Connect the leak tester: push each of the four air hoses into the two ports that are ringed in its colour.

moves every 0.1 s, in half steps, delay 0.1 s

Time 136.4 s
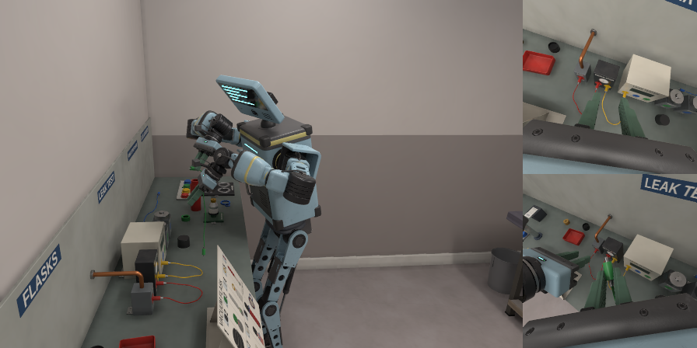C519 R436633635455574450426500567013e424613727 L434654604437577486478500598031e535626575

R506592544504512495500e478540517
R502592549505514494500e481538518
R499592552507516496500e484544518
R496588551505518494500e484546518
R493590553505520494500e485548520
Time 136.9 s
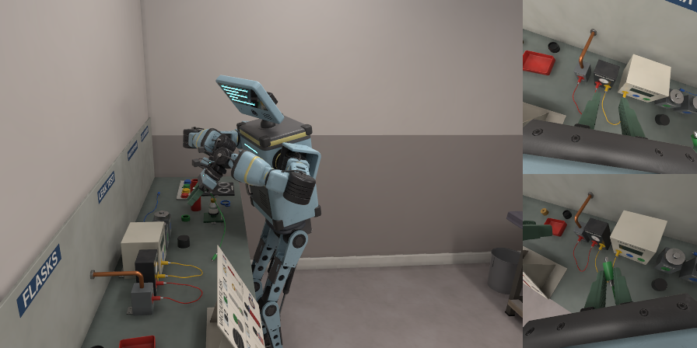C519 R437659647452577458434500576013e418625732 L434654604437577486479500598031e535626575

R488592554505520494500e484552523
R484588552505520494500e486548526
R480592550506520491500e487550528
R475592548504520492500
R471592546504522492500
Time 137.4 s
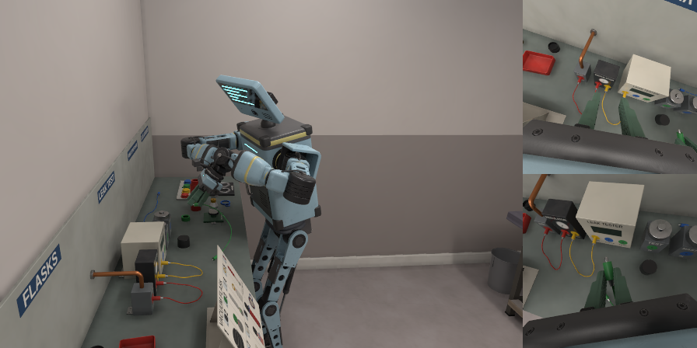C519 R433683662450582471450500587013e414639739 L434654604437577486479500598031e535626575

R470588542504522492500
R468586539504522492500e497544531
R468582534503522491500e497540531
R468576531502520492500e499538527
R471570529503518493500
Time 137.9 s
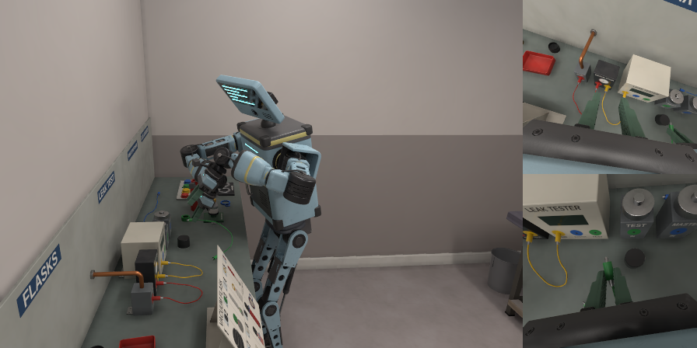C519 R425707673452587485469500595013e413652747 L434654604437577486478500598031e535626575

R475558524501516494500
R481554522501514494500
R485548520501512494500
R485538517501510494500
R489532512501508497500
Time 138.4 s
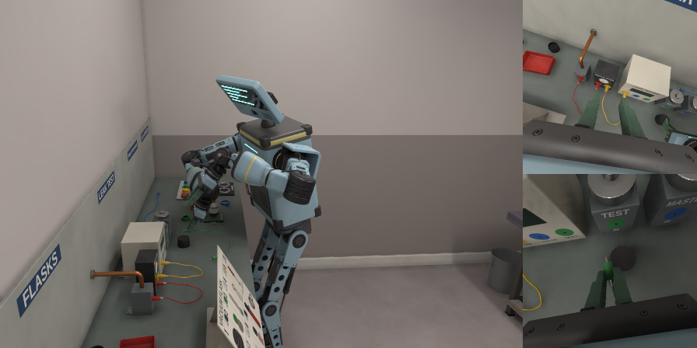C519 R419724679456590493483500599013e413661753 L434654604437577486478500598031e535626575

R492526510501508497500e501508504
R496518508501506497500
R498508504
R499504503500502500500
R501502502
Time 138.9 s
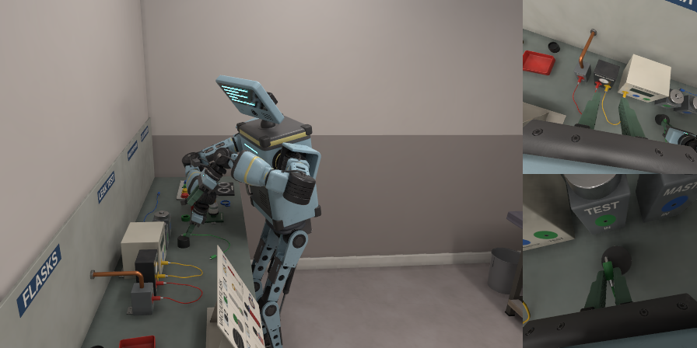C519 R417730682458591496489500599013e414664755 L434654604437577486478500598031e535627575

hold
hold
R500500500
hold
hold
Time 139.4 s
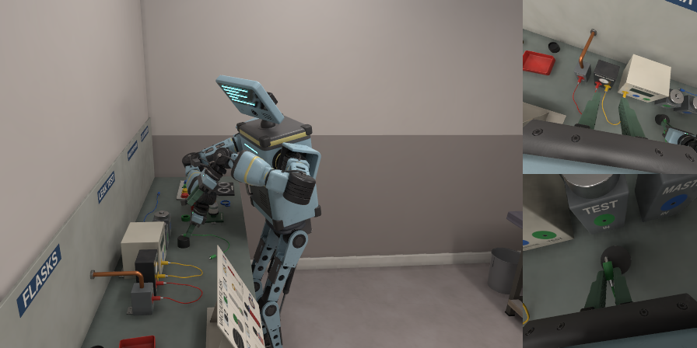C519 R417730682458591496490500599013e414664755 L434654604437577486478500598031e535627575

hold
hold
hold
hold
hold
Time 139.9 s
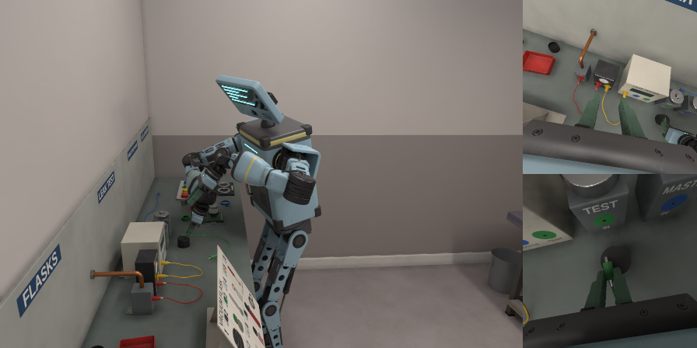C519 R417730682458591496490500599013e414664755 L434654604437577486478500598031e535627575

hold
hold
hold
R488502501
R479504502
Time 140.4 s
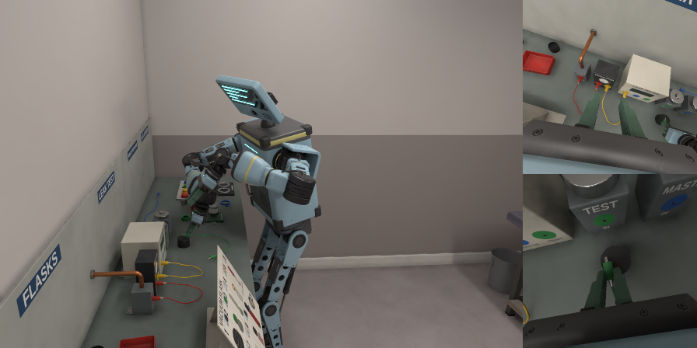C519 R417730682458591496490500599013e414664755 L434654604437577486478500598031e535627575

R472506502
R470508501
R468506502
R468506502
R468506502500498500500
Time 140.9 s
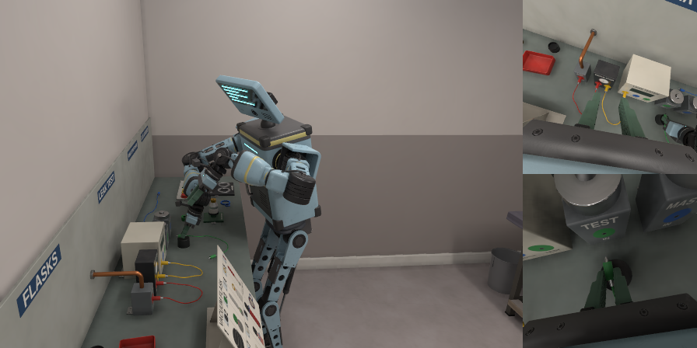C519 R409732683458591496490500599013e413664757 L434654604437577486478500598031e535627575

R468506502
R474504501
R479502497e497492499
R483500497e499490498
R486498497
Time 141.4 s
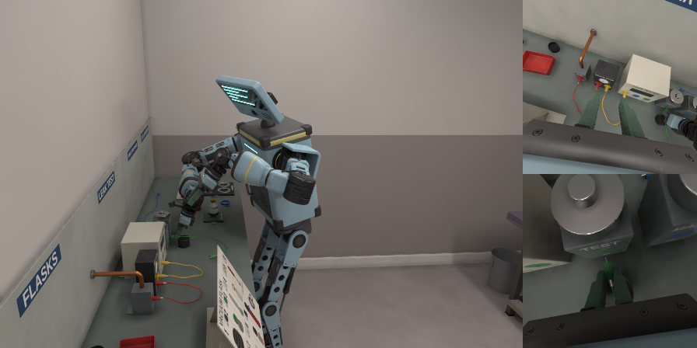C519 R402733683458591496489500599013e413663758 L434654604437577486478500598031e535627575

R488500501
R487500502499500503500
R482500502
R479498502499502506500
R475498502
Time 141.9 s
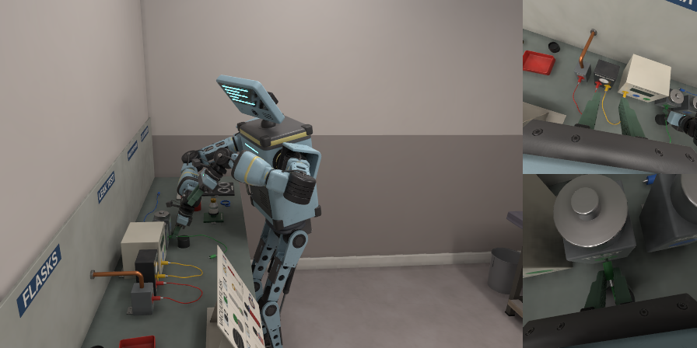C519 R399733683458591495489500599013e412662759 L434654604437577486478500598031e535626575

R470496501500502507500
R465496502
R462496501500502510500
R465494502
hold
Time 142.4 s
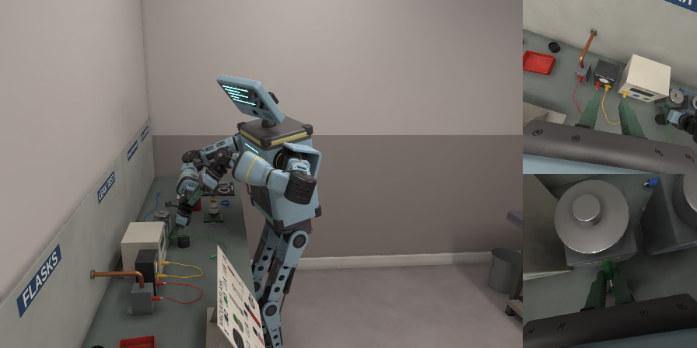C519 R398733682457590495488500599013e412662759 L435654604437577486478500598031e535626575

hold
R478496503499502506500
R487498502499502503500
R496498501501502502500
R503500501500502500500
